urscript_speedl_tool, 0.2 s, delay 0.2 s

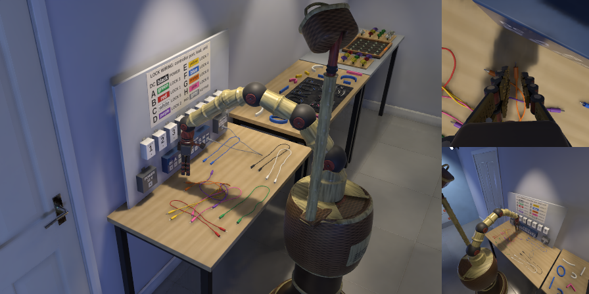R -167 1366 1919, -6 100 0, 9 1 100, 20. Base. Camera 1453, 1 54 84, 100 -1 0

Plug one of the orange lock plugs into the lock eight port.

speedl(in_tool([-0.004, -0.001, 0.092, 0.00, 0.00, 0.00]), a=5)
rq_move(216)
set_base([0.000, 0.000, 0.00])
